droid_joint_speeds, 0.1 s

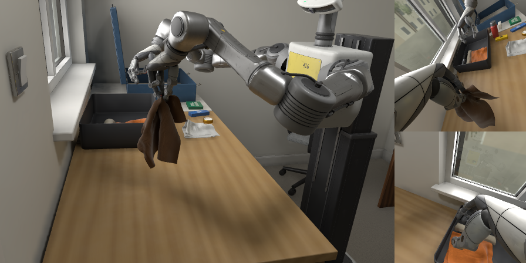R joints 58 59 -34 114 65 -79 66, 683 -200 272, -1 37 -93, 100 1 0, 47, tips 13 19 134, 26 82 135, 7 82 135, -11 43 71. L joints 73 56 -42 107 90 -76 8, 656 135 295, 0 0 -100, -54 84 0, 0, tips 18 -46 132, 25 -62 135, 7 -59 135, -11 -46 60. Torso joints 642. Base. Camera 791 1065 551, -24 -90 -36, -97 23 5

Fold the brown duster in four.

[-0.12, -0.14, 0.05, 0.08, -0.19, 0.15, 0.38, 0.53, 0.000, 0.000, 0.000, 0.000, 0.000, 0.000, 0.000, 0.000, 0.000, 0.000, 0.000, 0.000, 0.01, 0.00, -0.08, 0.07, -0.29, 0.01, 0.46, 1.00, 0.000, 0.000, 0.000, 0.000, 0.000, 0.000, 0.000, 0.000, 0.000, 0.000, 0.000, 0.000, 0.000, 0.000, 0.000, 0.00]
